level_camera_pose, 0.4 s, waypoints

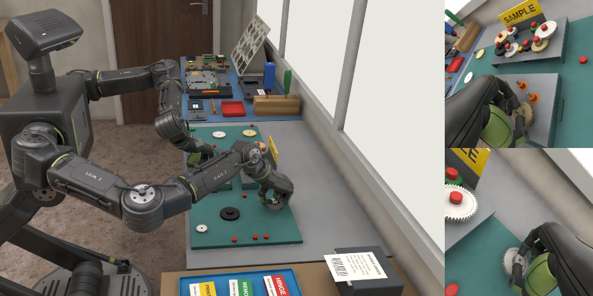R 164 698 907, 0 100 0, 96 0 27, 4, tips 18 33 106, 18 60 108, 6 44 63, -10 42 56, -22 42 51. L -52 668 1024, 0 100 -1, -70 0 -72, 4, tips 18 -33 106, 19 -59 108, 6 -45 63, -11 -43 56, -22 -42 51. Base. Camera 715, 1 49 87, 100 -2 0
R541674477500600500596500527004t500500500i500500500m500500500r500500500l500500500 L487667506500600499430500428004t500500500i500500500m500500500r500500500l500500500 B500500500

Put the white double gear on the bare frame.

R541675477500600500596500527000t500504498i501493497r500502499 L487667506500600499430500428011t500505501i499495500m500501501r500500501
